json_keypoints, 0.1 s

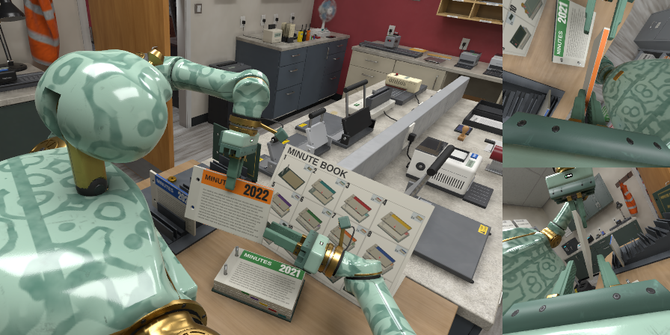R 405 9 207, -46 88 14, 81 48 -35, 40. L 369 122 280, -29 -16 -94, -81 -48 33, 7. Base. Camera -22 -406 715, 55 66 -51, 79 -60 8
{"right": {"points": [460.4, -96.6, 190.3, 380.8, -5.9, 217.7, 429.4, 23.0, 196.8]}, "left": {"points": [403.8, 141.2, 393.1, 358.0, 115.5, 284.4, 379.5, 128.4, 275.6]}, "base": [0.0, 0.0, 0.000]}

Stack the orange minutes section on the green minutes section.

{"right": {"points": [459.9, -96.0, 189.8, 380.3, -5.4, 217.6, 428.9, 23.6, 196.9]}, "left": {"points": [412.0, 125.8, 392.2, 368.3, 100.4, 282.9, 384.4, 110.1, 276.1]}, "base": [-0.1, 0.0, 0.000]}
